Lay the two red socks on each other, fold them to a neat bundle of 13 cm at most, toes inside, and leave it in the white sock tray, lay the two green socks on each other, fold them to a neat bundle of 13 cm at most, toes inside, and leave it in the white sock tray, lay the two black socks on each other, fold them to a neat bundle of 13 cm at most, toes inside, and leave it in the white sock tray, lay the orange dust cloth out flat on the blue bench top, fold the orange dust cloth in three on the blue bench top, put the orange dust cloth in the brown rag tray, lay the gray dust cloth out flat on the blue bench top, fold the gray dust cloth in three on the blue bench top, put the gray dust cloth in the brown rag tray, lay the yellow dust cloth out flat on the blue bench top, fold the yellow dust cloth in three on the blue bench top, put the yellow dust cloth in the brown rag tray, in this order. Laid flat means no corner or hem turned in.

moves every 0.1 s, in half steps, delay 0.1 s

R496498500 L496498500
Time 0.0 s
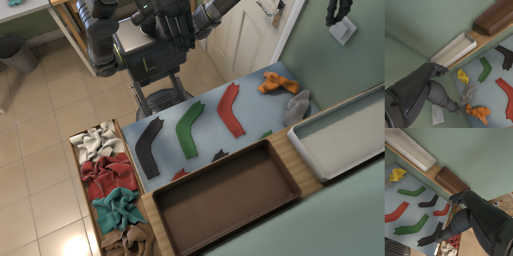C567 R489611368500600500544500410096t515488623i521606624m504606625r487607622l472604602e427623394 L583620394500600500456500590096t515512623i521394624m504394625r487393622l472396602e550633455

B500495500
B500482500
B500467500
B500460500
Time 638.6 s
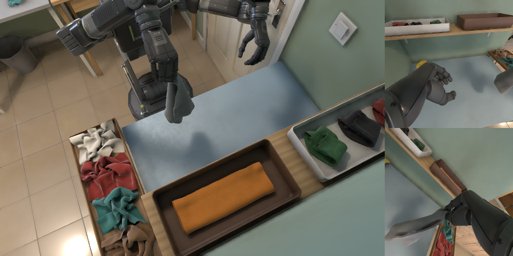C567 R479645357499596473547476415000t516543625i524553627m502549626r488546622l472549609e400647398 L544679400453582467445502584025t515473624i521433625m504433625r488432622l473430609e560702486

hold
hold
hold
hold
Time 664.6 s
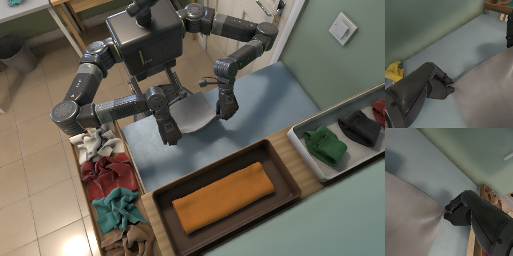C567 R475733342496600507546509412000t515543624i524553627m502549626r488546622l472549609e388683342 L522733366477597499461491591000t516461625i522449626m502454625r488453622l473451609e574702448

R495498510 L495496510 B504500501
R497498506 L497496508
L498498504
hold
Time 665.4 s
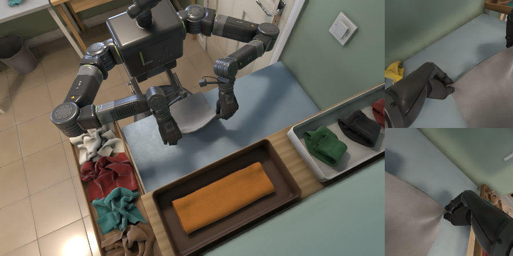C567 R475733342496600508546509412000t515543624i524553627m502549626r488546622l472549609e388683341 L522733367477597500460491591000t516461625i522449626m502454625r488453622l473451609e575702447

R506508483502500502500 L508508483
R511514471504500504500 L513514471504500500500
R514518463506500505500 L518518464506500501500
R516520460506502505500 L520520460508500501500
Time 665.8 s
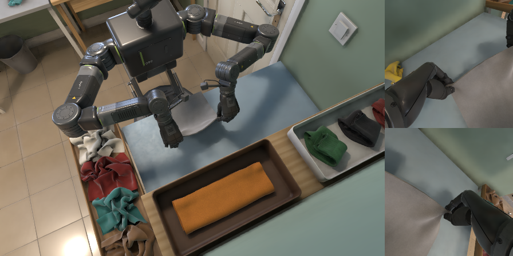C567 R477735338494599509546511412000t515543624i524553627m502549626r488546622l472549609e390684340 L524735363477597502460489591000t516461625i522449626m502454625r488453622l473451609e573703444

R516520460506502505500 L518520462506500501500
R516518462506502505500 L518518462506500501500
R516518463506500505500 L518516462506498501500
R516518462504500504500 L518516462506498501500
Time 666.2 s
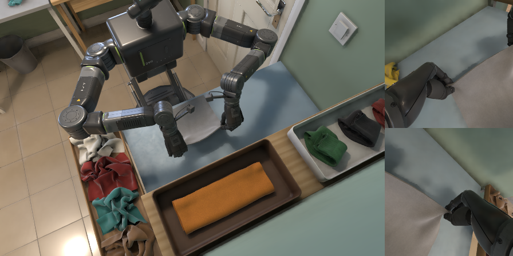C567 R480739330490599514544517412000t515543624i524553627m502549626r488546622l472549609e395687339 L528739355476597507461484590000t516461625i522449626m502454625r488453622l473451609e571705439

R518516462504500504500 L520518464506500501500
R518516462504500502500 L520518462506500499500
R518516464506500503500 L518516462506500499500
R516516462506500505500 L518514464506500501500
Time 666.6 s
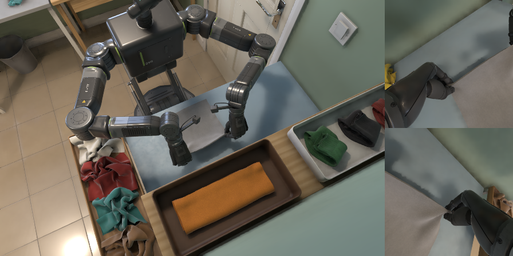C567 R484743322487598517544521413000t515543624i524553627m502549626r488546622l472549609e400689339 L532743347476596512460479589000t516461625i522449626m502454625r488453622l473451609e568706433

R518514462504502504500 L518514464506500501500e483496470
R518516464504502504500 L518514464506498501500
R518516464504500502500 L518514462506498501500
R516514463504500502500 L518514464506500501500
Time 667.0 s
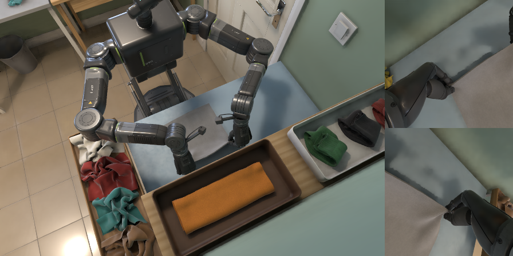C567 R488747315484597521543526413000t515543624i524553627m502549626r488546622l472549609e407691339 L536747339475595516460475588000t516461625i522449626m502454625r488453622l473451609e564705427

R518512464504500502500 L518514464506500501500
R518510466504500502500 L518510466504500500500
R516510465504500502500 L518510468504500500500
R516508467504500502500 L518508468504500498500
